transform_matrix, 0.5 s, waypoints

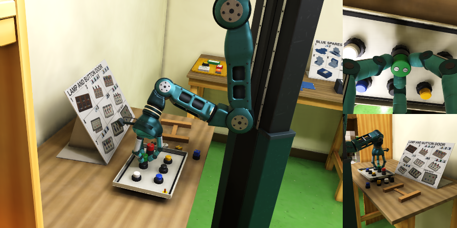R 292 -63 72, 2 -2 -100, -84 -54 -1, 21, tips 0 -19 151, 19 11 152, -14 8 152. Base. Camera 648 868 696, -39 -82 -42, -92 39 9
matrix: 0.545 -0.839 0.018 0.292 -0.838 -0.545 -0.016 -0.063 0.023 -0.007 -1.000 0.072; gripper: 0.021; thumb: 0.000 -0.019 0.151; index: 0.019 0.011 0.152; middle: -0.014 0.008 0.152
base: 0.000 0.000 0.000

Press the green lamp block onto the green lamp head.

matrix: 0.545 -0.839 0.020 0.292 -0.838 -0.545 -0.017 -0.063 0.025 -0.007 -1.000 0.083; gripper: 0.032; thumb: 0.000 -0.027 0.151; index: 0.025 0.014 0.151; middle: -0.022 0.013 0.151
